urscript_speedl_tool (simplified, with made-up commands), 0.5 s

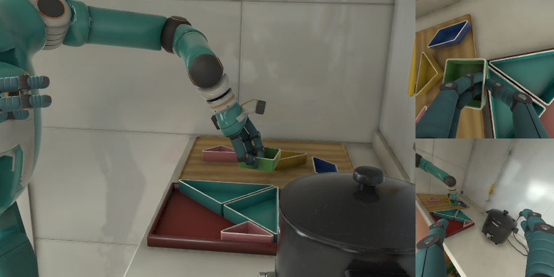R -235 184 672, 87 7 48, 46 -42 -78, 126, tips 0 -75 146, 12 74 147, -12 74 147. L 111 426 1106, 48 87 10, -28 25 -93, 0, tips 0 8 144, 12 -8 146, -12 -7 146. Base. Camera 521, 0 32 95, 100 -1 0

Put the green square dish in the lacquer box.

right: speedl(in_tool([0.000, 0.000, 0.000, 0.00, 0.00, 0.00]), a=5)
right: rq_move(0)
right: set_thumb([0.000, 0.000, 0.000])
right: set_index([0.000, 0.000, 0.000])
right: set_middle([0.000, 0.000, 0.000])
left: speedl(in_tool([-0.037, 0.222, -0.075, -0.29, 0.18, 0.56]), a=5)
left: rq_move(255)
left: set_thumb([0.000, 0.000, 0.000])
left: set_index([0.000, 0.000, 0.000])
left: set_middle([0.000, 0.000, 0.000])
set_base([0.000, 0.000, 0.000])
